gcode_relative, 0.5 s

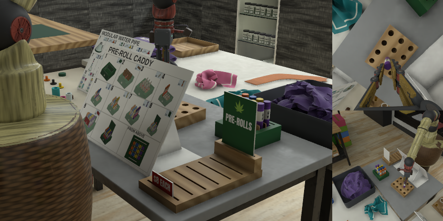R 588 405 135, 0 0 -100, -53 -85 0, 20. Base. Camera -61 -1024 598, 39 85 -35, 91 -42 0

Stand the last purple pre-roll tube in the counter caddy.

G91 G1 X-0.3 Y0.4 Z57.0 A0.0 B0.0 C0.0 S14.6
